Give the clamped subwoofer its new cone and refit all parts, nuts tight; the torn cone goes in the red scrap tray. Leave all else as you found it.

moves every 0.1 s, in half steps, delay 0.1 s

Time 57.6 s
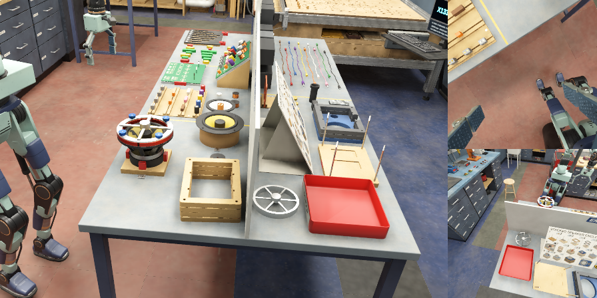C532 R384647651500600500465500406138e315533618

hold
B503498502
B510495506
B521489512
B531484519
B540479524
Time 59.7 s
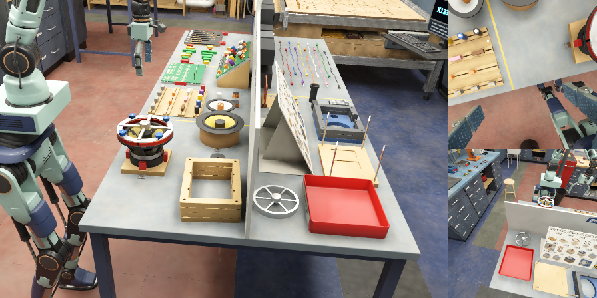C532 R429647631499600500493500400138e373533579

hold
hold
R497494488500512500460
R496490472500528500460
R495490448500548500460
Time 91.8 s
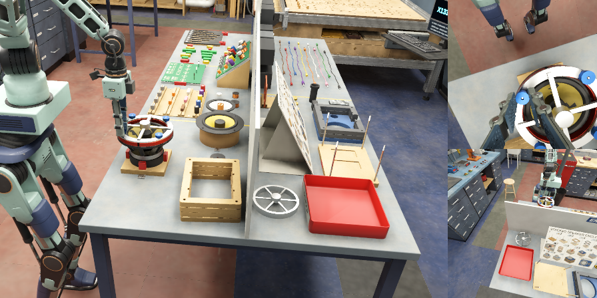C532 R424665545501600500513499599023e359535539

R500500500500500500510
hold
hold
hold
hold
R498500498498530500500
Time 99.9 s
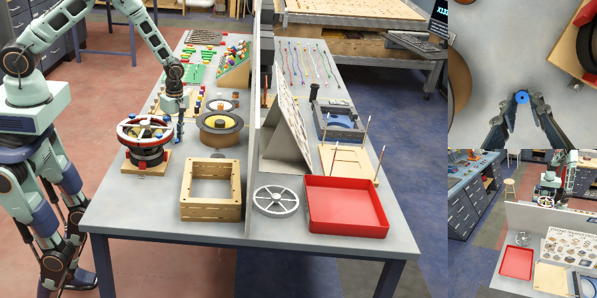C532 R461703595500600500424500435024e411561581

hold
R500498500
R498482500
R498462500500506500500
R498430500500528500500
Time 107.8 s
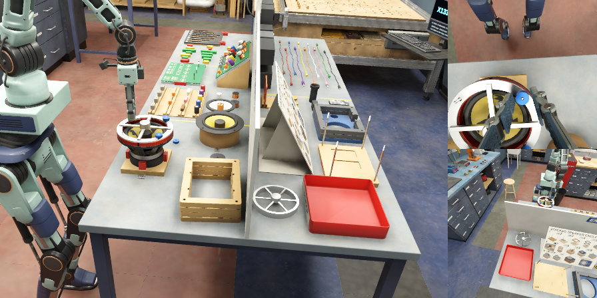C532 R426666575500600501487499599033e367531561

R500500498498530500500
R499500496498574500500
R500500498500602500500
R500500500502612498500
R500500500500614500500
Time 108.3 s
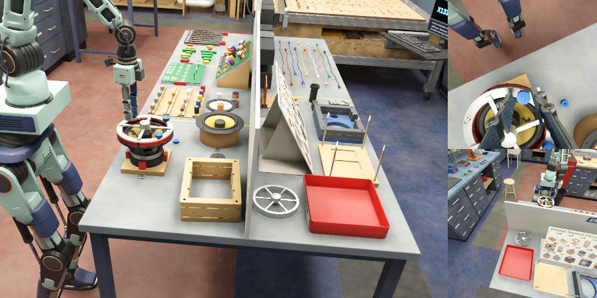C532 R426666574500600500534500594033e367531563

R500500500500616500500
R502500500500618500500
R500500500500616500500
R500500502502616500500
R500500502502618500500
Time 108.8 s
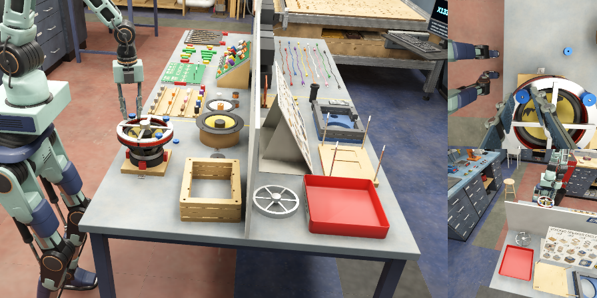C532 R426666574500600500599500513033e367531566

R500500500500618500500
R500500500500618500500
R500498500500616500500
R500498500500616500500
R500500500502618500500
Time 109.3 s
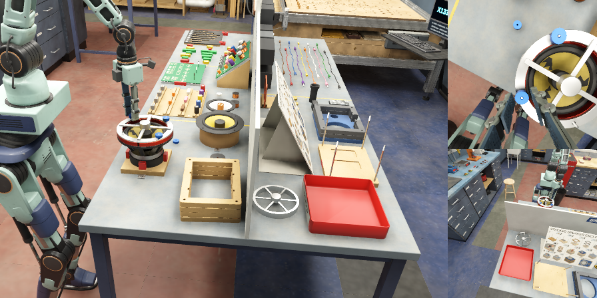C532 R426666574500600500565500424033e366531568

R500502500502618500500
R500500500500618502500
R500500502500616502500
R500500502500616500500
R500500500502618500500
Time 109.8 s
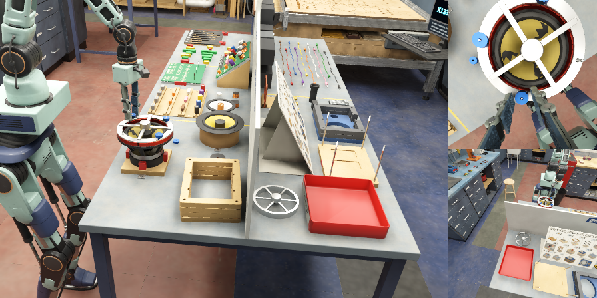C532 R426666574500600500451500413033e366531571

R500500500502618500500
R500500500500618500500
R500500502500618500500
R500500500500616500500
R500500500502616502500
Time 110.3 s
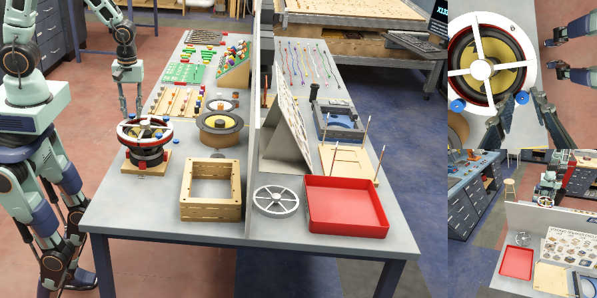C532 R426666574500600500400500506033e366531573

R500500500502618502500
R500500500500596500500
R500500500500548500500
R500500500500512500500
R500500500
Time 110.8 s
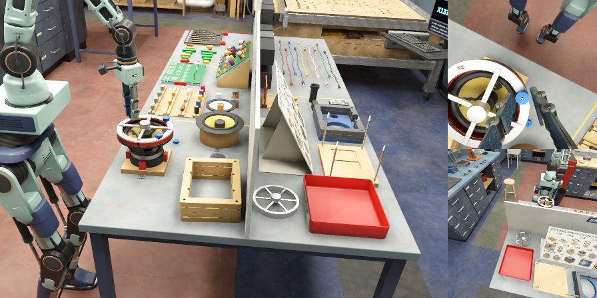C532 R426666574500600500439500579033e366531575

hold
R500500500500500500487
R500500500
hold
hold
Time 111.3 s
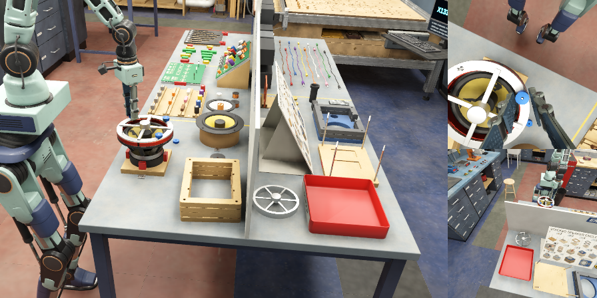C532 R426666574500600500441500581027e366531575

hold
R500500500500500500495
R500500500500478500500
R500500500500432500500
R500500500500398500500
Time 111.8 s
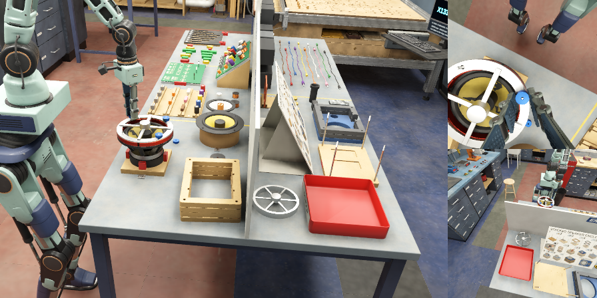C532 R426666574500600500436500577023e366531575

R500500500500388498500
R500500500500388498500
R500500498498386498500
R500500498498384498500
R500500498500384498500
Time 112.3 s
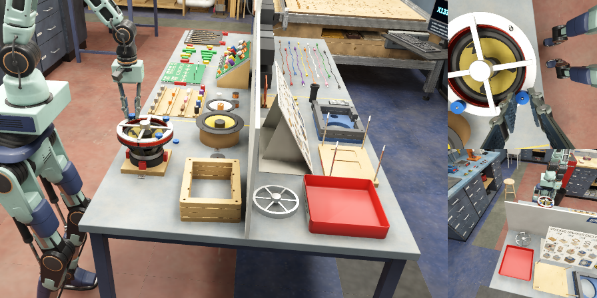C532 R426666574500600500401500486023e366531573

R500500498500386500500
R500500498498386500500
R500500498498386498500
R500500498500388500500
R500500498500386500500
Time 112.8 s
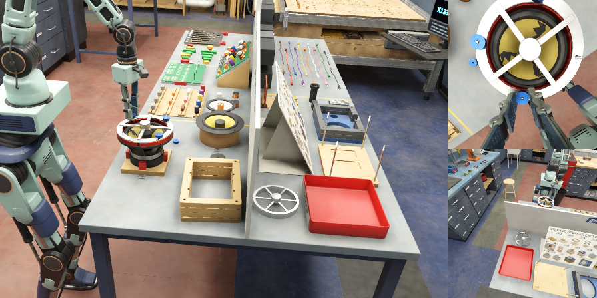C532 R426666574500600500466500406023e366531570

R500500498498384500500
R500500498498386498500
R499500496498388500500
R499500496498386500500
R499500496498386500500
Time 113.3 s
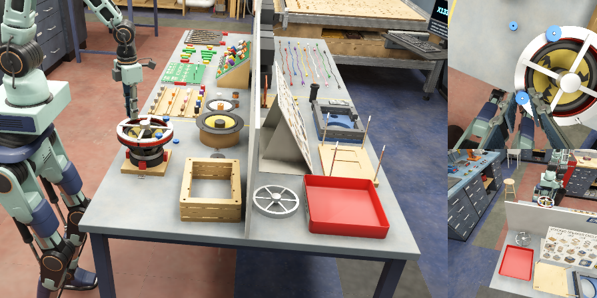C532 R426666574500600500566500425023e366531568

R499500496498384498500
R499500496498386498500
R499500496498386500500
R499500496498386500500
R499500496498386500500
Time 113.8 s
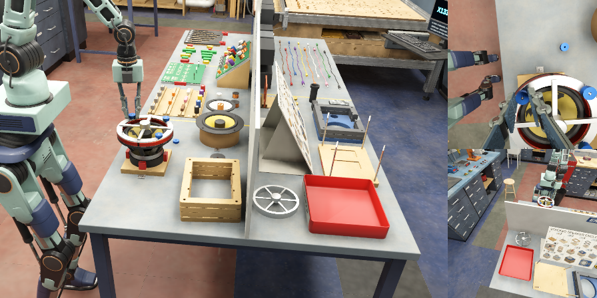C532 R426666575500600500597500523023e366531566

R499500496498386500500
R499500496498386500500
R499500494498386500500
R499500494498408500500
R499500494498452500500
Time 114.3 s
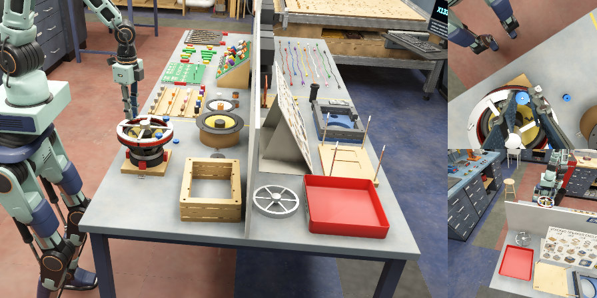C532 R426666575500600500526500596023e367531563

hold
hold
R500500498500500500500
hold
hold
